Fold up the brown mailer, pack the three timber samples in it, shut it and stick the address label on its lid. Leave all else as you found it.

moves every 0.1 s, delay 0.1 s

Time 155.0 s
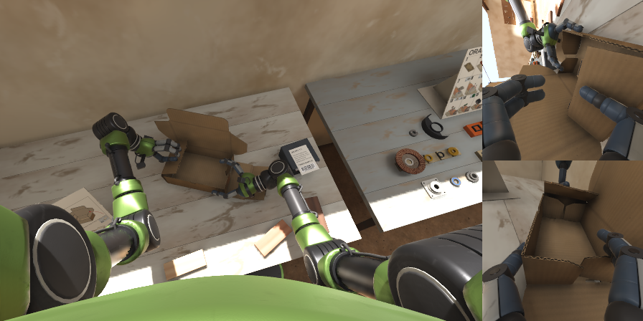C564 R479711335409524535527470591108t500440646i512560647m488571644e552655257 L443691348591541491459591504047t500532630i512468631m488468631e434652273

hold
Rm500491503 Lt500502500
hold
Rt500500501i500501500 Lt500502500
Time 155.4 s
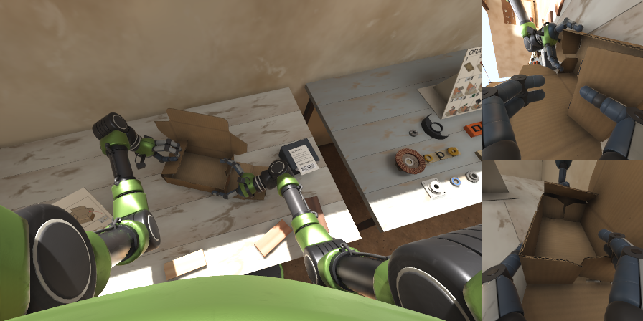C564 R479711335409524535527470591110t500439645i512561647m488571644e552655257 L443691348591541491459591504047t500533630i512468631m488468631e434652273

L497502501
L491504503500500498500
L485507505499500497500
Rt500502500 L481509506499500496500
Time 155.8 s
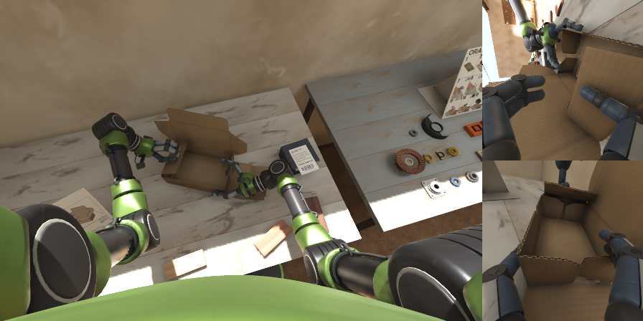C564 R479711335409524535527470592112t500438646i512562647m488571644e552655257 L441692349592539491461592504047t500533629i512468631m488468631e433651275

Rt500503500i500499500m500490503 L481511506499500496500
Rt500504500i500498500m500489503 L482513505500500496500
Rt500503500i500499500m500490503 L484515505500499497500
L487518504t500503501
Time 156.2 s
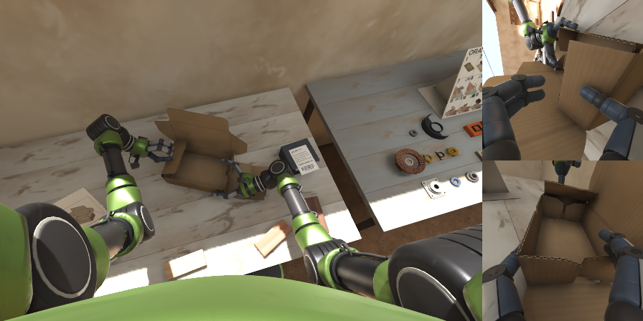C564 R479711335409524535527470592110t500439645i512561647m488571644e553655257 L435695350593535491465594503046t500532629i512468631m488468631e429649279

Rt500501500 L492520503500500501500
Ri500501500m500491503 L497522501500502505500t500507502
L501524500501503510500t500511504
Rt500500501 L505526498501504513500t500515506
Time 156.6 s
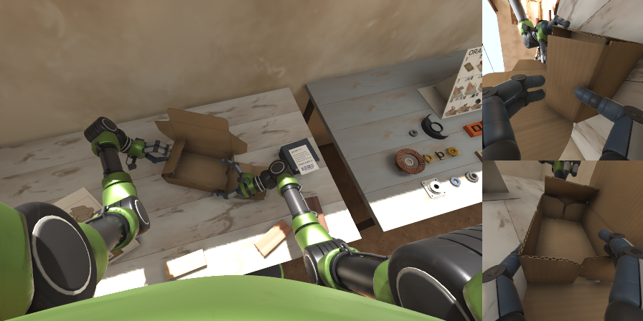C564 R479711336409524535527470591110t500439645i512561647m488572644e553655257 L432700352592538491463593504038t500523625i512468631m488468631e427648282

L509524497503506516500t500519507
L511521494505507520500t500524509
Rt500501500 L509509496508508523500t500509502
Rt500503500i500499500m500489503 L507505494510507524500t500498500i500501500
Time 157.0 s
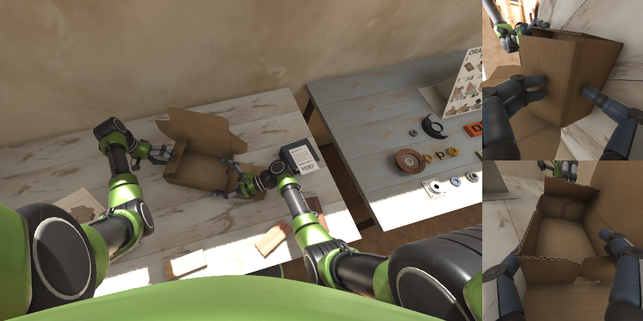C564 R479711335409524535527470591112t500438646i512562647m488572644e553655256 L433707350583555487446584510056t500540631i512467631m488468631e432650277

Rt500504500i500498500m500488503 L506504493511504523500t500493498
Ri500499500m500489503 L505505493511501523500t500493498
L505506493512499522500
Rt500502500i500501500m500490503 L504508494513498522500
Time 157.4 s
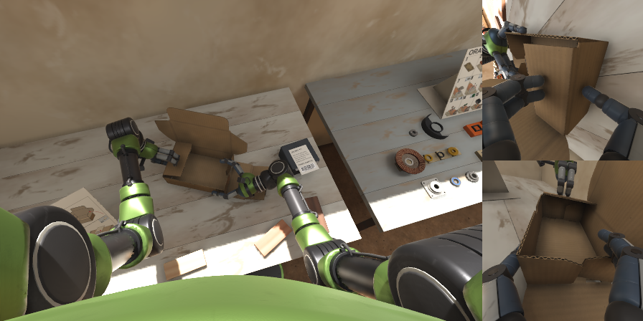C564 R479711335409524535527470591110t500439645i512561647m488571644e552655257 L434709349565576491427565522050t500535630i512468630m488468631e439654267

L503510494513497520500m500505500
L501513494513497520500
Rt500501501m500491503 L499514495513497518500m500505500
L498514496513497517500m500505500
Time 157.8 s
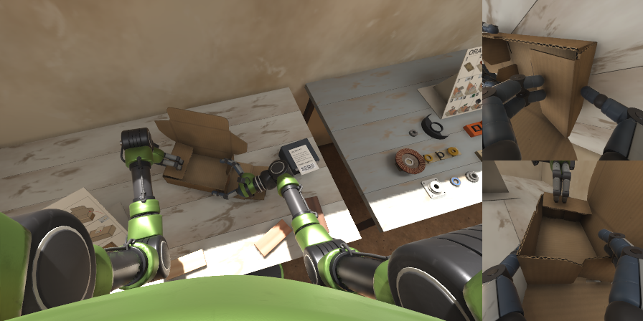C564 R479711335409524535527470591111t500439645i512561647m488572643e552655257 L434712347545589504414543527047t500534630i512467630m488472631e443656255

Ri500501500 L497512498512497514500t500496499i500503500m500502500
L497510499508497511500t500495498i500503499m500502499
L497509501505498507500i500503499m500502499
L496508502t500497499i500504499m500502499
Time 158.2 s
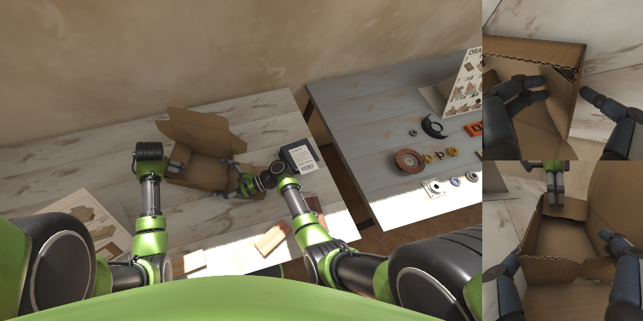C564 R479711336409524535527470591111t500438646i512562647m488572643e552655257 L433716347531594516408526528041t500530628i512469630m488474630e445656248

L496507502t500498500i500503500m500502500
L495506502500500499500m500502500
L495505502499501498500t500498500i500503500m500502500
L496505502499501497500m500503500
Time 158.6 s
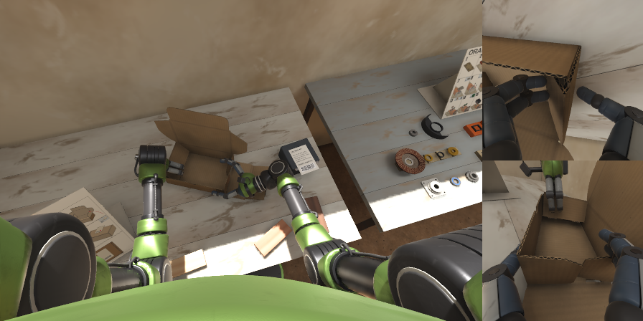C564 R479711336409524535527470591112t500438646i512562647m488572643e552655257 L431718347530594517407525528037t500527628i512471630m488475630e445656248

L496505502499501496500t500498500i500503500
L496504502499501496500t500497500i500504500m500504500
L496503502t500497499i500504499m500504499
L497502501t500496499i500505499m500505499
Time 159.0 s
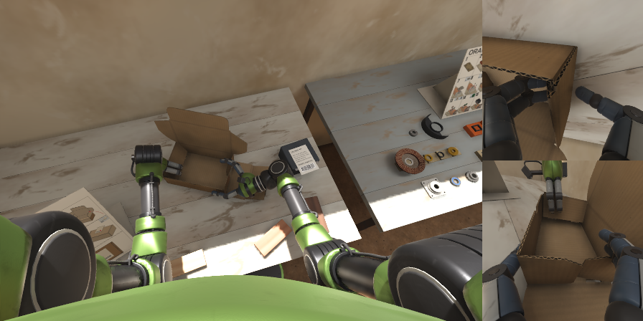C564 R479711336409524535527470591112t500438646i512562647m488572643e552655257 L430719347534593516409529529033t500525628i512473630m488476630e444656250

L499502501500500499500t500496499i500506499m500506499
Lt500496499m500507498
Lt500496499i500507498m500508498
L498501501t500496499i500507498m500508498
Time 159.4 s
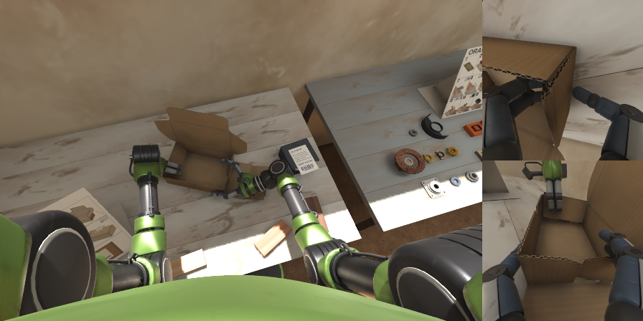C564 R479711336409523535528470591111t500438646i512562647m488572643e552655257 L430720347535592516409530529026t500520626i512475630m488478630e444656250

Lt500496499i500508498m500508498
Lt500496499i500508498m500509498
Lt500496499i500508498m500510497
Lt500496499i500509498m500510497
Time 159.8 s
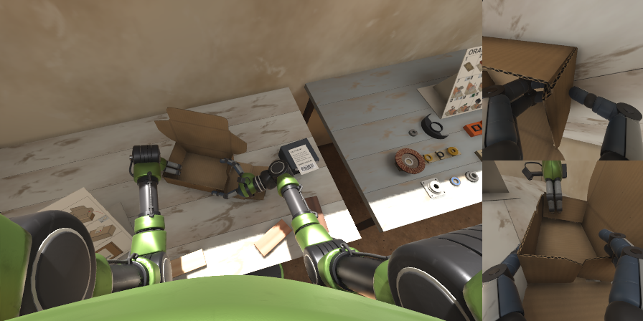C564 R479711336409523535528470591111t500438646i512562647m488572643e552655257 L430720347535592516409530529020t500516626i512478630m488480630e444656250

Lt500496498i500509497m500510496
Lt500495498i500509497m500511496
Li500509496
Lt500495498i500510496
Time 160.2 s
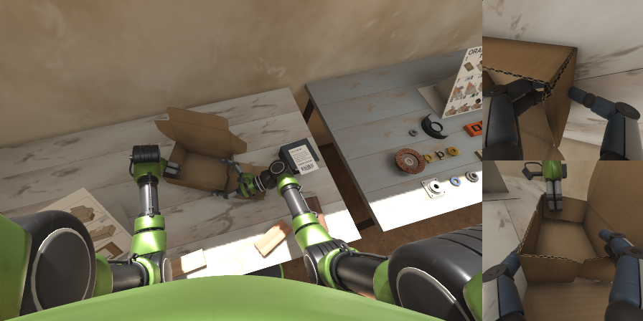C564 R479711336409523535528470591111t500438646i512562647m488572643e552655257 L430720347535592516409530529017t500515626i512479630m488482630e444656250

Lt500494497m500511495
hold
Lm500512495
Lt500494496i500510495
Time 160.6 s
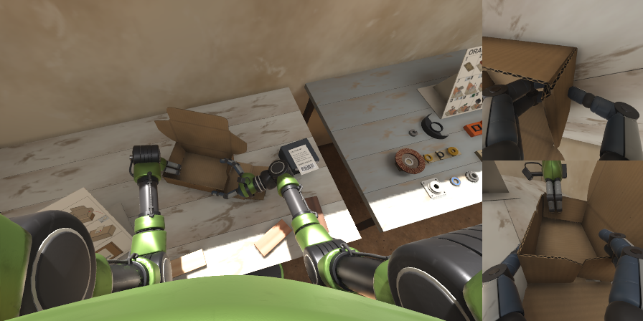C564 R479711335409523535528470591111t500438646i512562647m488572643e552655257 L430720347535592516409530529016t500514625i512480630m488482630e444656250

R500506498 Lt500493496i500511495m500512494
R499498496t500499500i500501500m500492503 Lm500512494
R498489492494501501500t500495500i500504500m500494503 Lm500512494
R495479488495505502500t500494500i500505500m500495503 Lt500491496i500512495m500514494
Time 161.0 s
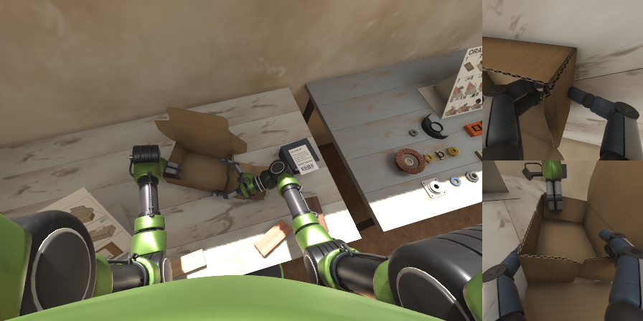C564 R479710335409524535528472592112t500438646i512563647m488571644e552655255 L430720347535592516409530529015t500514625i512481630m488483630e444656249

R494472484496511502500t500495500
R501470481498517502500
R508474480499519501500
R510482486500514501500
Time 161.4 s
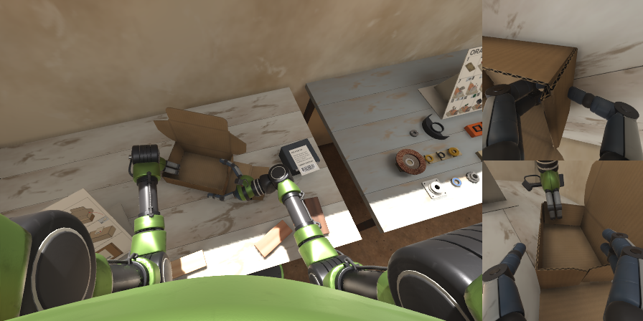C564 R478702329414525545539475589118t500432646i512567647m488567646e557656239 L430720347535592516409530529013t500514625i512483630m488485630e444656248

hold
hold
hold
hold
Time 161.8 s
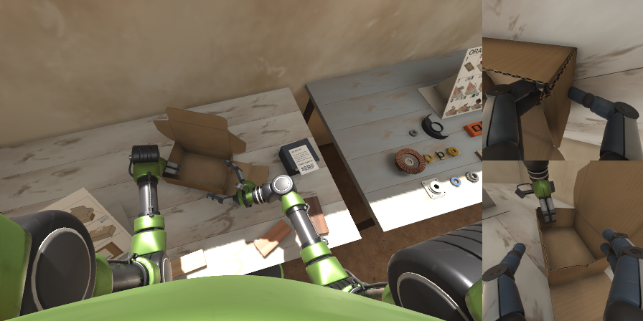C564 R480699328419525553548476585118t500432646i512567647m488567646e558655235 L430720347535592516409530529013t500514625i512483630m488485630e444656249

hold
hold
hold
R501499497
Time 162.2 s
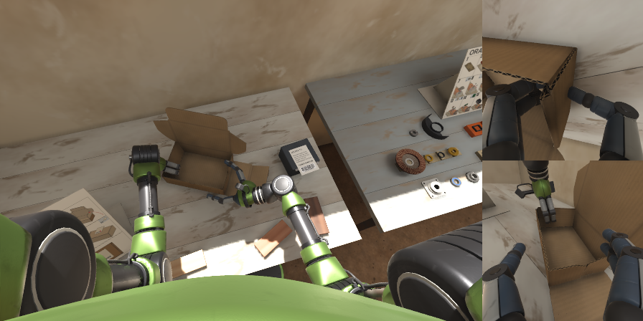C564 R480699328419524553548476585118t500432646i512567647m488567646e558655234 L430720347535592516409530529013t500514625i512483630m488485630e444656249

hold
hold
R501500499
hold
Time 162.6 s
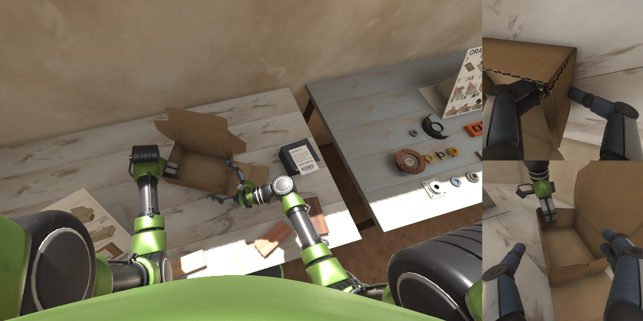C564 R481699327419524553548476585118t500432646i512567647m488567646e558655234 L430720347535592516409530529012t500514625i512483630m488485630e444656249

hold
hold
Rt500499500m500501500
Rt500498500i500502500m500503500
Rt500495500i500505500m500505500
Rt500494500i500506500m500506500
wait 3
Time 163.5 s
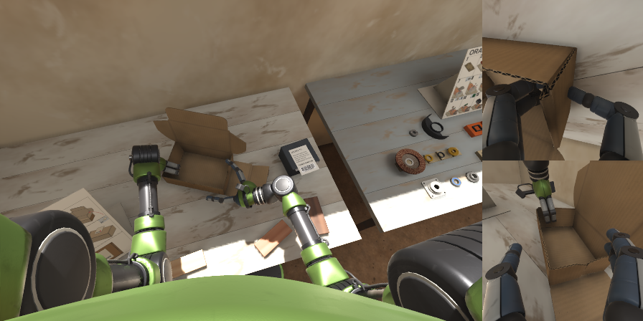C564 R481699327419524553548476585126t500425646i512574647m488574646e558655234 L430720347535592516409530529012t500514625i512483630m488485630e444656249

hold
R499498500501500499500t500501500i500499500m500498500
R491491504505497495500t500509500i500491500m500490500
R483482508510493490500t500512500i500488500m500487500
R476475513515490486500t500511500i500489500m500488500
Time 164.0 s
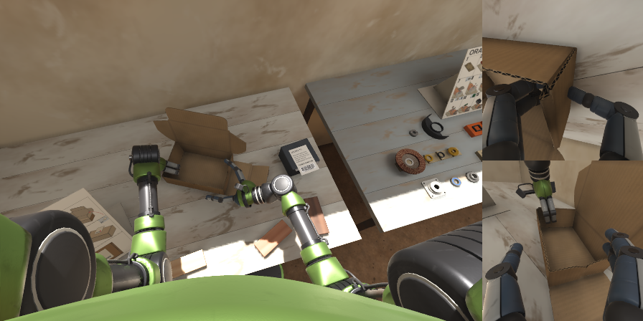C564 R478697329418526552544470585116t500432646i512566647m488565647e558655235 L430720347535592516409530529012t500514625i512483630m488485630e444656249

R474472514516488485500t500511500i500489500m500488500
R473473515517487485500t500511500i500489500m500488500
R472474516517487485500t500511500i500489500m500488500
R471477516517487485500t500510499i500489499m500488498
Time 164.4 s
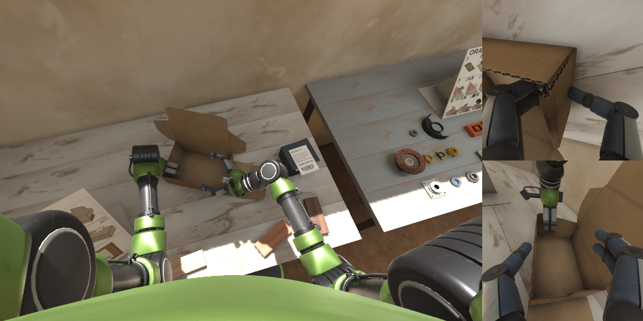C564 R468687334416531545522445581086t500447646i512551647m488549647e556656244 L430720347535592516409530529012t500514625i512483630m488485630e444656249

R470479517517487486500t500511498i500489497m500488494
R469482518517487486500t500511493i500488492m500487488
R468486519517486486500t500513487i500486485m500489486
R467490520517486487500t500511486i500492489m500496493 Lt500492497i500510494m500512493
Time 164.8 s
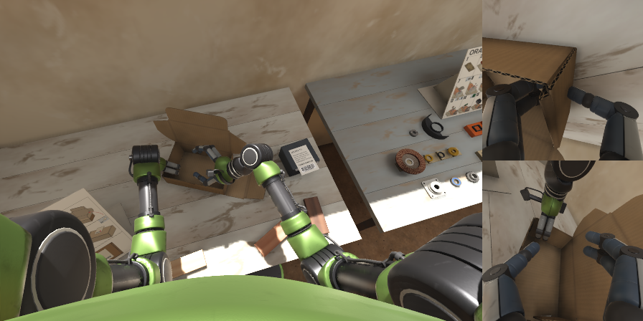C564 R459682339415536539504430572058t500460640i512537639m488534636e549655255 L430720347535592516409530529012t500514625i512483630m488485630e444656249

R467494520517486487500t500504493m500498495
R467497520517486487500t500501499i500501500m500500499
R468501520518485487500t500502501i500498499m500496497
R468504520518485487500t500502498i500499498m500499499
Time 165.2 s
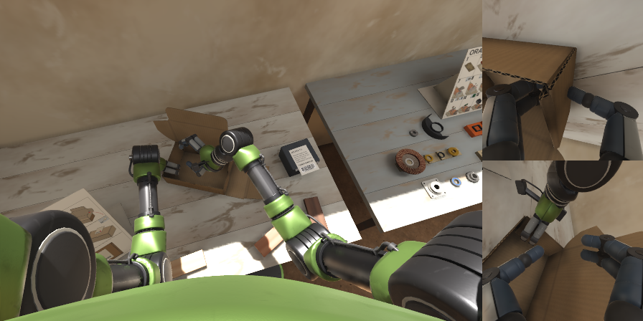C564 R448681346415541533482419555050t500465633i512534633m488532631e541652266 L430720347535592516409530529012t500514625i512484630m488485630e444656249

R469507520517485487500t500503499i500498500m500498500
R469509520517486487500t500506497i500496499m500497499
R470511520517486488500t500500498i500500499m500501500
R471514519518485488500
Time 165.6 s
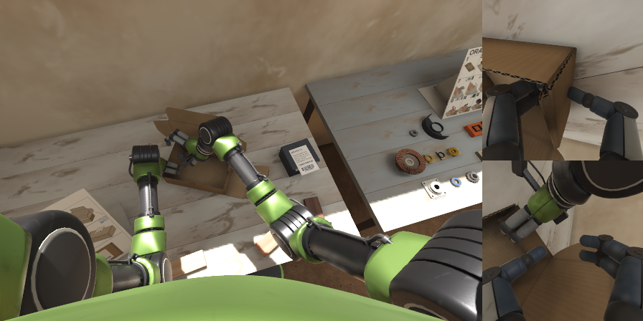C564 R436685354416548526460414531044t500469630i512530631m488530630e531647276 L430720347535592516409530529012t500514625i512484630m488485630e445656248

R471516519517485488500
R471518519517485488500
R471518519516486489500
R476517516513489491500
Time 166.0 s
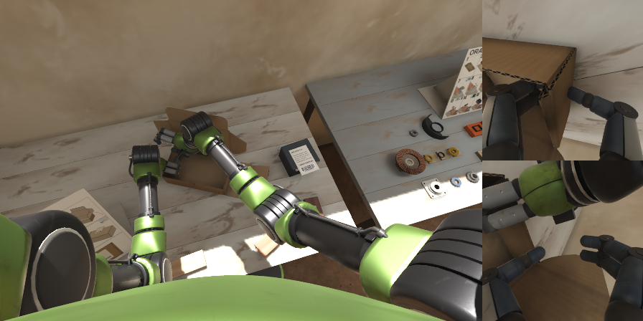C564 R426692360419554522446416506047t500467629i512532631m488532631e521640284 L430720347535592516409530529012t500513625i512484630m488485630e445656248

R482513512509493494500
R490508506505496496500
hold
hold
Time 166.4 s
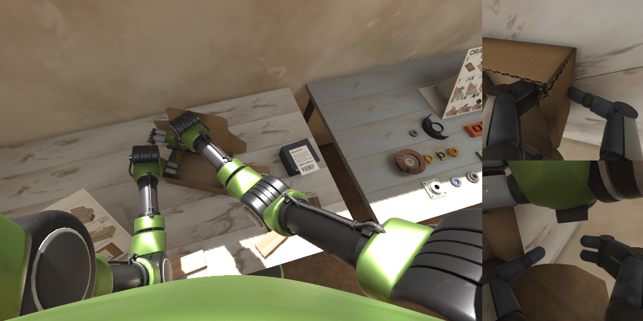C564 R423695363420557521442419498047t500467629i512532631m488532631e515635288 L430720347535592516409530529012t500513625i512484630m488486630e445656248

hold
hold
R500499500
hold
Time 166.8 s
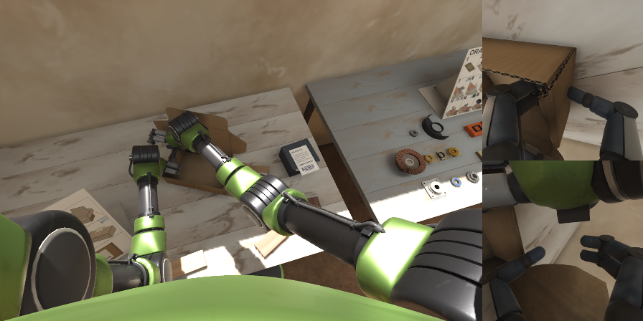C564 R423695363420557521442419498047t500467629i512532631m488532631e515635288 L430720347535592516409530529011t500513625i512484630m488486630e445656248

R500500499 Lt500494498m500511493
R499506499 Lt500496499i500508495m500510494
R498512499 Lt500497501i500507496m500509495
R499516498 Lt500498501i500506496m500508495
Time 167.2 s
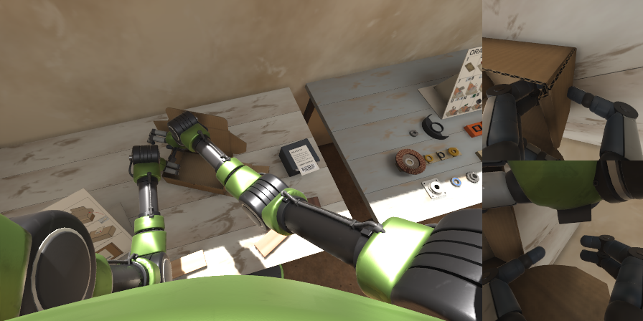C564 R422697363420557521442419498047t500467629i512532631m488532631e514634289 L430720347535592516409530529012t500514626i512484630m488486630e445656248

R501516497
R503516496 Lt500498500i500505496
R504517495500499500500t500497501 Li500505497m500507496
R504516494t500493503 Lt500498500
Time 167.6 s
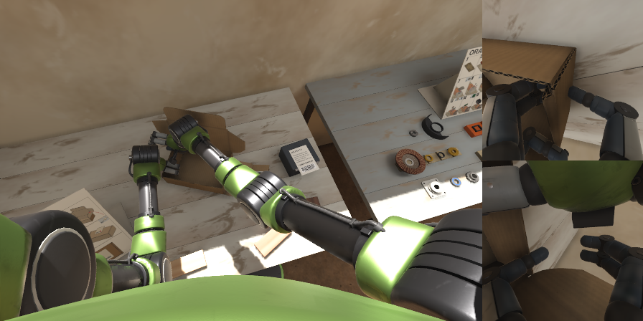C564 R422700364420557521441419497040t500475626i512532631m488532631e513633290 L430720347535592516409529529013t500515627i512484630m488486630e444656249

Rt500489505 Lt500497500i500504498
Rt500486506
Rt500484506 Lm500506497
Rt500481506
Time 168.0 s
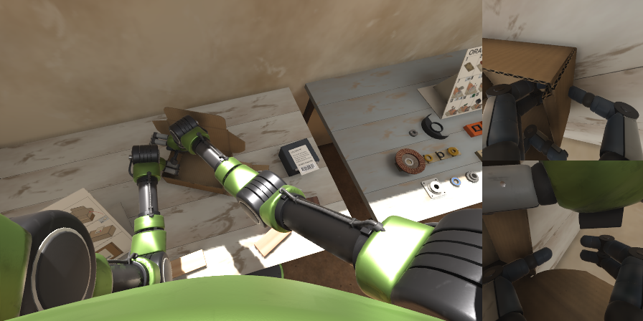C564 R422700364421558521441420496037t500477625i512532631m488532631e513633291 L429720347535592516409529529013t500515627i512484630m488486630e444656249

Rt500479507
Rt500477507
Rt500475507
R502513495t500474507
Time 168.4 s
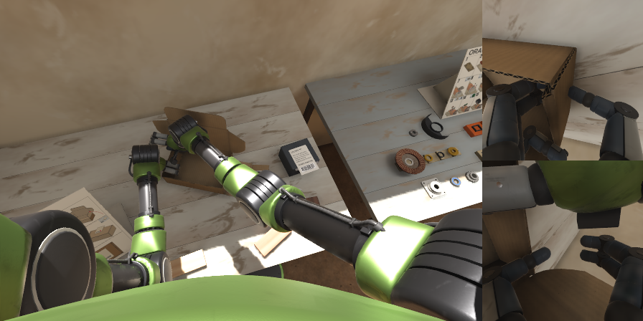C564 R422700364421558521440420496041t500474627i512532631m488532631e512633291 L429720347535592516409529529012t500515627i512485630m488487630e444656250

Rt500473506
Rt500473506 Lt500497499i500502498
Rt500473505 Lt500495499i500503499m500506497
R502516496499500503500t500473505 Li500503500m500504498
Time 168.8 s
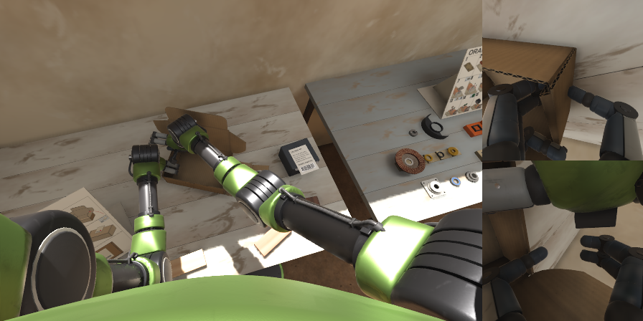C564 R422700364422559521440420497046t500469629i512532631m488532631e512633291 L429720348535592516409530529008t500514627i512487628m488491628e444656250

Rt500474504 Lt500494498i500503500
hold
L501502500t500492496i500504498m500505498
R502516496 L501503500t500488493i500506497m500507496
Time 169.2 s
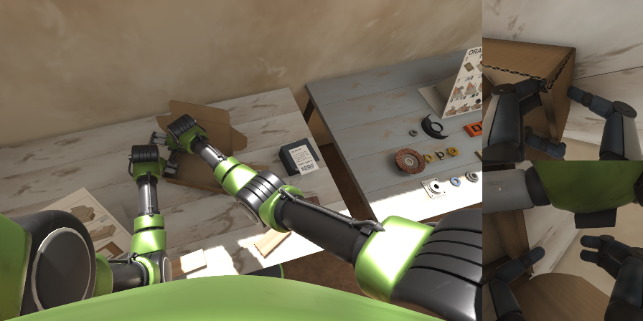C564 R422699364422559522439421497049t500466629i512532631m488532631e512633291 L429720348535592516409530529006t500513627i512489628m488491629e444656250

L500505500m500508496
L499505500t500489494i500507497m500509496
Rt500478504 L499506499499499500500
hold
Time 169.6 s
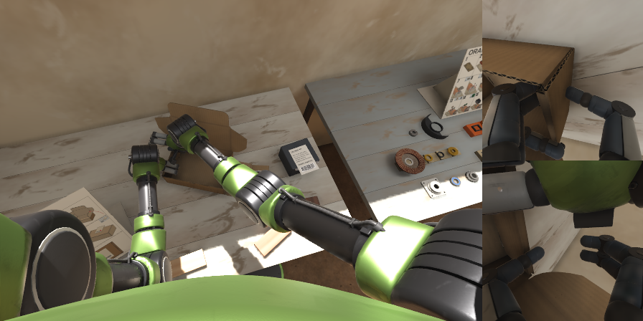C564 R421699364422558522440420497049t500466630i512532631m488532631e512633291 L428720348535592516409530529004t500511625i512489628m488490629e444656251

Lt500491496
hold
hold
Rt500479504
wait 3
R502512497t500479504 Lt500493497i500506498m500507497
R500495499 Lt500498499i500502499m500503499
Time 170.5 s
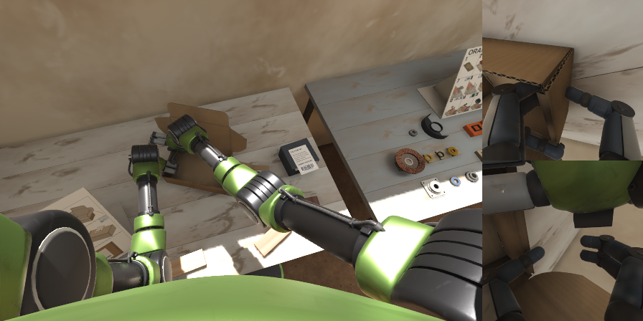C564 R421699364421558522440420497048t500466630i512532631m488532631e512633291 L428720348535592516409529529004t500511626i512489628m488490629e444656251

R502477499499500502500 Lt500501500i500499500m500499500
R521473492499502500500t500482502 Lt500502500i500498500m500499500
R546477483500504497500t500490500 L500499499t500504501i500498500m500498500
R566484473501505494500t500507497 L501478498t500505501i500497500m500497500
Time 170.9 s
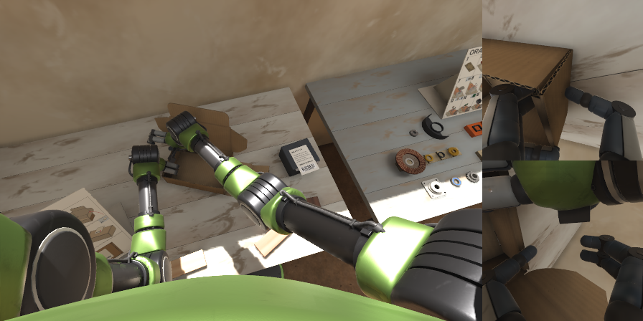C564 R428693361423560522439421499062t500453635i512532631m488532631e519638284 L429722346535592515409530528008t500513625i512487629m488488630e445656248

R575488469502506493500t500511496 L501456497501500500500t500511503i500491501m500489500
R577492471504506491500t500512496 L501441498t500511503
R577496474507505490500t500509497 L503440499500500500500t500499503i500503502m500504501
R577499478510504488500 L516457503496500498500t500497502i500504501m500504501
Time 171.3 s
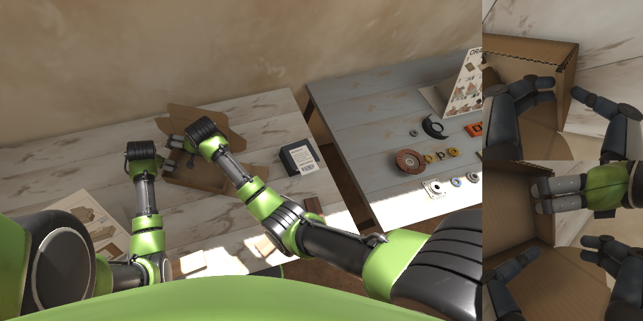C564 R451690353430565529431427500050t500465630i512532631m488532631e533650271 L429706347535592516409530528025t500522629i512480630m488480630e444656249

R577501482513504487500 L532478506492501497500
R579502485514503487500 L544496508490502495500t500495500i500505500m500505500
R578502489512503489500 L547506508490502494500t500495500i500505500m500505500
R566501493508502493500 L546514508491502492500t500495500i500505500m500505500
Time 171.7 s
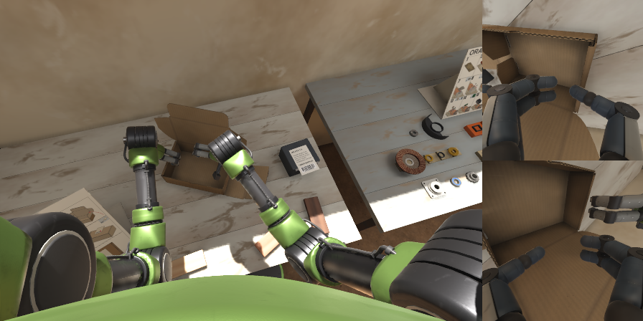C564 R477691348441569541422438493048t500467630i512532631m488532631e547655255 L441701349539592507411536526011t500515630i512487631m488487631e444655255

R549500497505502496500 L543521509492502490500t500495500i500505500m500505500
R528500499 L538528510494502489500t500495500i500505500m500505500
L534533510495501490500t500495500i500505500m500505500
L529538509496501491500t500495500i500505500m500505500
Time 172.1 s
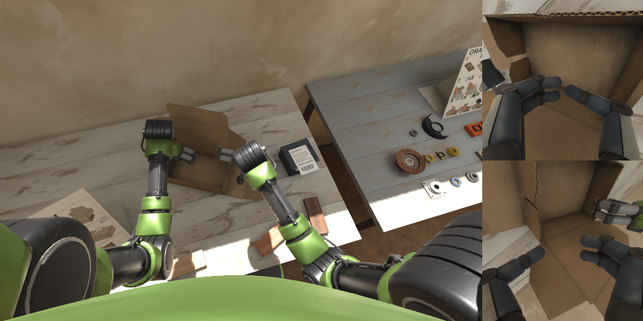C564 R489691347444570545420441492048t500467630i512532631m488532631e552656249 L454709352549587499416548525000t500510630i512492631m488492631e444655262

L525539509498500492500t500499499i500501499m500501499
L519534507499500494500t500494496i500505497m500505497
R501500500 L513527505500500496500t500489492i500508495m500509495
R503500508 L507523502t500486490i500511494m500511493
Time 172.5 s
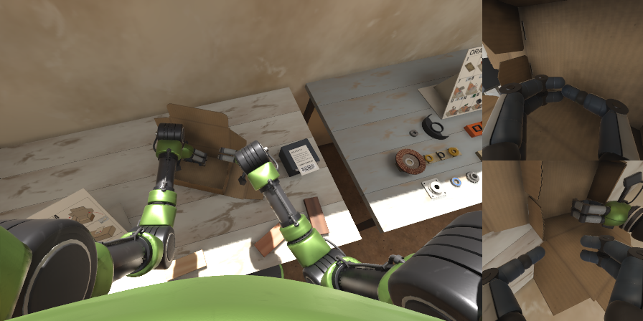C564 R490691347444570545420441492048t500467630i512532631m488532631e553656249 L461720354555583496420554524000t500506628i512496629m488496629e445654267

R505500518 L503521500t500490493i500508496m500508495
R506499526 L501515500t500495497i500505498m500505498
R507499529 Lt500499500i500501500m500501500
R507500529 L501507498t500504503i500498502m500499502
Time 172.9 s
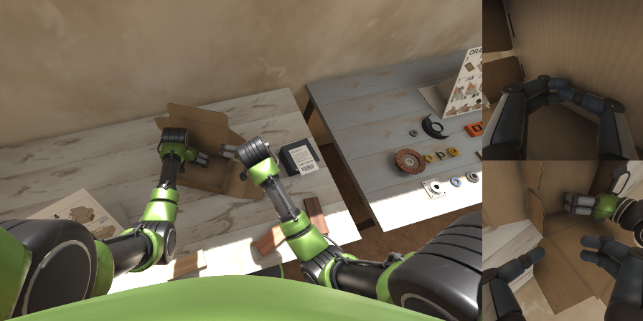C564 R491691355444569545420441491048t500467630i512532631m488532631e550655254 L462725356555583497419554524000t500502626i512497629m488498629e444653269

R507501529 Lt500503502m500499501
R504500521 L500506498
R502500507
R500502477497500500500
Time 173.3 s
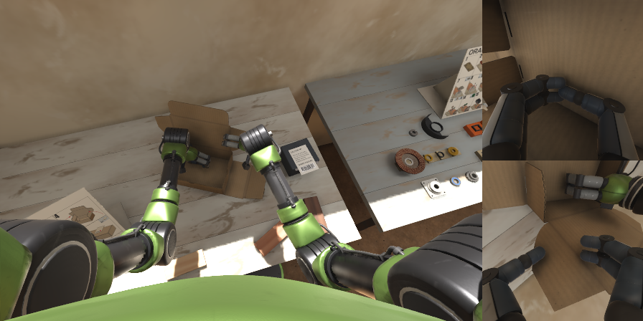C564 R493691362444570545420441492048t500467629i512532631m488532631e548654259 L462725356554584498419553524000t500503627i512496630m488496630e445654268

R503506451492500500500 Lt500503501
R518515440481501499500 Lt500501500i500502499m500502499
R537524444472501499500
R553532456469502497500
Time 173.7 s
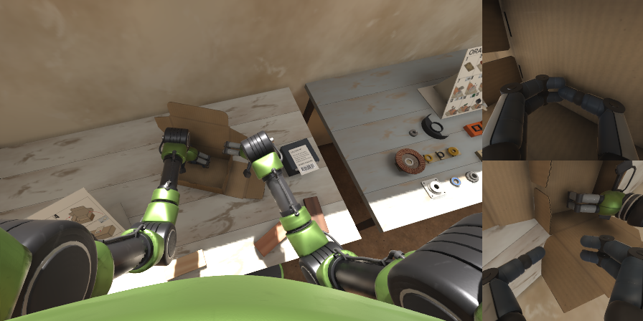C564 R496694348445575537419441499048t500467629i512532631m488532631e552656252 L462725356554584498419553524000t500503627i512496630m488496630e445654269

R561538464471501496500 Lt500500501i500502499m500502499
R561546471479501493500 Lt500499500i500503499m500503499
R555551478487501492500
R537549485493500493500
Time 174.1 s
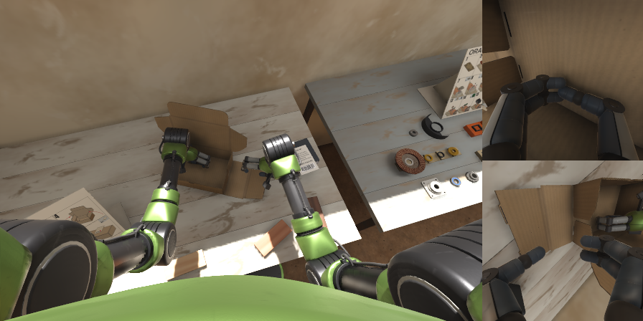C564 R517709335450586513416448518048t500467629i512532631m488532631e554656248 L461725356554584498419553524000t500502627i512496630m488496630e444654268

R519541492497500495500
R506526497
hold
hold
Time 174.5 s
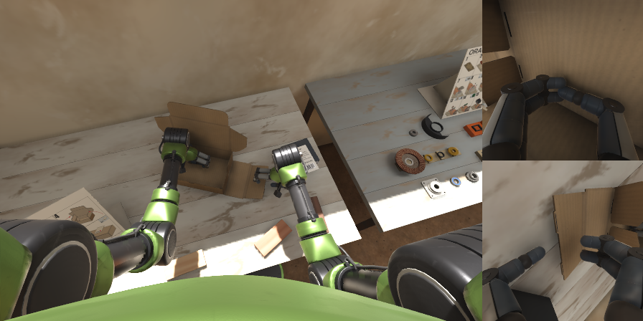C564 R522720333453588510414452519048t500467629i512532631m488532631e554656247 L461725356554584498419553524000t500502627i512496630m488496630e444654268

hold
R499500500
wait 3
R499500502
hold
